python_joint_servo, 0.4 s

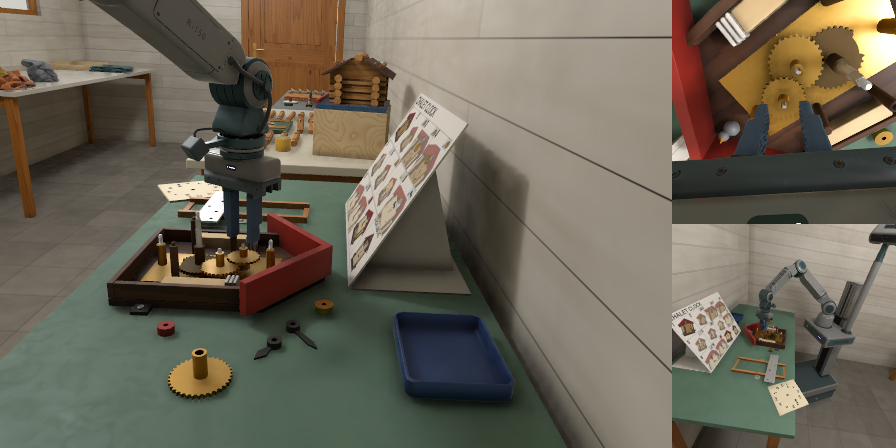R joints 30 48 51 95 -42 58 0, 605 36 898, 0 1 -100, -57 82 1, 30. Torso joints 496. Base. Camera 414 -680 1186, 41 84 -35, 91 -42 5
arm.servo_j([0.524, 0.843, 0.886, 1.650, -0.735, 1.014, 0.005])
arm.gripper.move(0.030)
torso.move(0.496)
base.move(0.000, 0.000, 0.000)

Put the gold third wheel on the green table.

arm.servo_j([0.504, 0.878, 0.850, 1.659, -0.763, 0.968, 0.020])
